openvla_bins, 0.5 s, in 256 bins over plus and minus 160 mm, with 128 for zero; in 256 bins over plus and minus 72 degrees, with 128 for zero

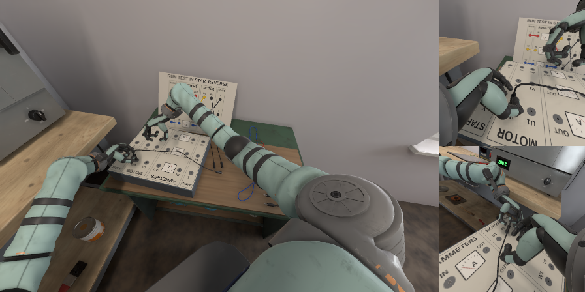R -244 -16 571, -6 94 35, -99 -2 -11, 12, tips 14 22 90, 14 57 92, 5 37 63. L -339 37 590, 63 26 73, 39 71 -59, 10, tips 14 -23 90, 15 -56 92, 5 -36 63. Base. Head -36 41. Camera 612, 9 -66 -75

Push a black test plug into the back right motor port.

128 128 128 128 128 128 38 128 128 128 128 128 128 128 128 128 129 128 128 128 128 128 3 127 124 128 129 135 128 128 128 128 128 128 128 128 128
